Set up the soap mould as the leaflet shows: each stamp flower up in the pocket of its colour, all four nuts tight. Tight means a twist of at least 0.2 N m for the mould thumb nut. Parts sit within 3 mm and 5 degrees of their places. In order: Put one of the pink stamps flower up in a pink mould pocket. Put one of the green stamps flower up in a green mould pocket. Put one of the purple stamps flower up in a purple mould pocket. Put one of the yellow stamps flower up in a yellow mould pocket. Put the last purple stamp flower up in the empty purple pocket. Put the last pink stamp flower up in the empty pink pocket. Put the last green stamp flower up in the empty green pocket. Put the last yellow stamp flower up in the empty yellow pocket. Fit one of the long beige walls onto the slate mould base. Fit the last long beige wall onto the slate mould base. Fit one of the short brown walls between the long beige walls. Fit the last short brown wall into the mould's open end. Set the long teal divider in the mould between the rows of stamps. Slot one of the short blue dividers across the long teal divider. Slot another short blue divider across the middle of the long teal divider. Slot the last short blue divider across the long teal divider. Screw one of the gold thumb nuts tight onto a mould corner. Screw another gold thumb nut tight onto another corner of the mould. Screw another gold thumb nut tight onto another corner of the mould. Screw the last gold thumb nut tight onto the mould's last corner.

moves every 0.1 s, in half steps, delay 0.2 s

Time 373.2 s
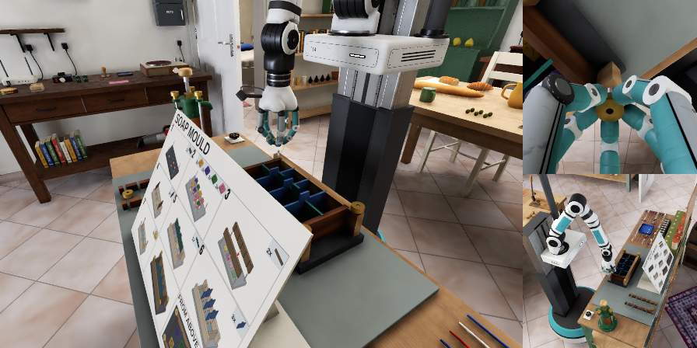C531 R512579421499600500587500549021t500482645i517494645m511515646r489515646l482494646e536420447

hold
hold
R499502503
R499508503
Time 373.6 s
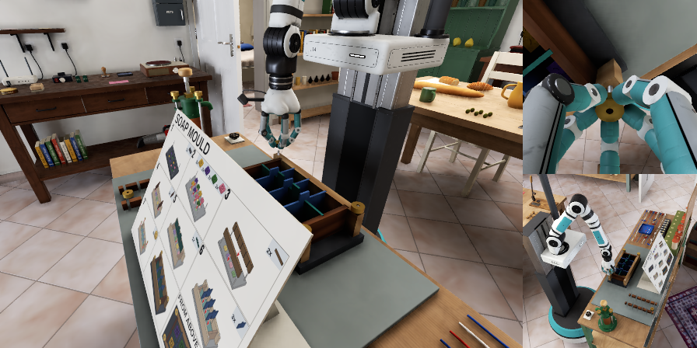C531 R513580421500600500586500551021t500482645i517494645m511515646r489515646l482494646e535421447

R499510503
R501506502
R501506502
R502506504
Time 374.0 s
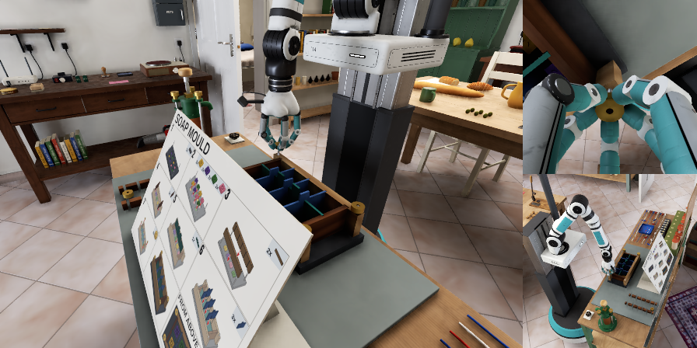C531 R512581421500600500586500551021t500482645i517494645m511515646r489515646l482494646e534422445

R502506504
R501506502i486503492r510486490l515508491
hold
hold
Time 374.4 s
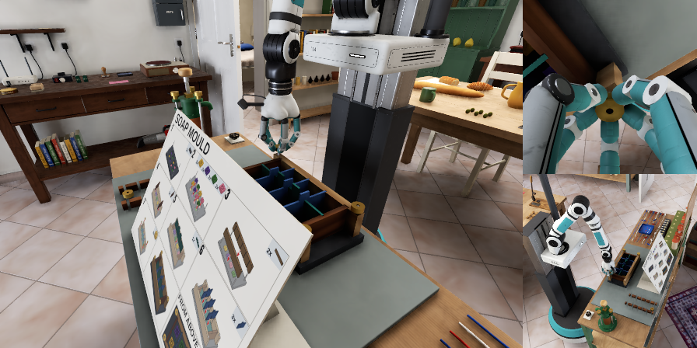C531 R513583421500600500586500551021t500482645i517494645m511515646r489515646l482494646e533424444

hold
R502500504
R502504504498504501500
R501506502500512500500
R499506503500526500500
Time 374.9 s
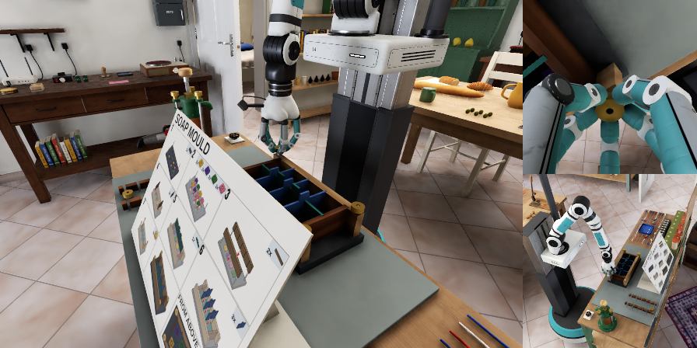C531 R513584421500600500586500551021t500482645i517494645m511515646r489515646l482494646e533424444

R499504503500556500500
R501500502500586500500
R501498502500600500500
R501498502500604500500
